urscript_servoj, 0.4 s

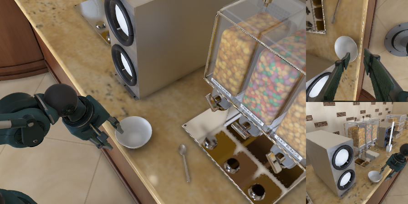R joints -4 -22 126 0 68 -90, 459 32 115, 37 3 -93, -93 -7 -37, 52. Torso joints 80. Camera 285 -474 954, 35 51 -79, 82 -57 0
servoj([-0.0726, -0.3913, 2.1940, 0.0015, 1.1929, -1.5728])
rq_move(174)
set_torso([0.080])

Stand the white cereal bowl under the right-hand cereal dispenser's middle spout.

servoj([-0.0728, -0.3744, 2.2164, 0.0016, 1.1929, -1.5725])
